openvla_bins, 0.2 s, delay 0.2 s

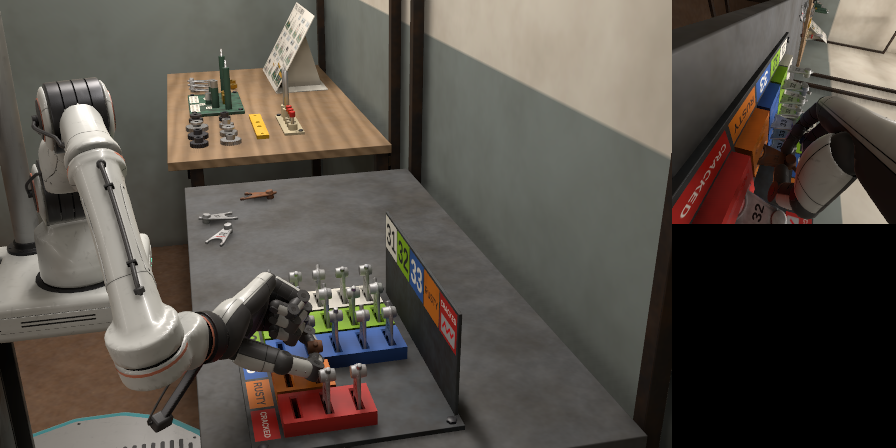R -19 183 1126, 89 32 32, -15 -45 88, 8, tips 25 45 155, 26 84 158, 9 64 89, -14 61 79, -31 60 72. Base. Camera 665, -2 -92 -38

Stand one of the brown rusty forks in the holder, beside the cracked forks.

128 128 128 128 128 128 18 127 124 129 128 132 129 128 128 128 128 128 128 128 128 128 128 128 128
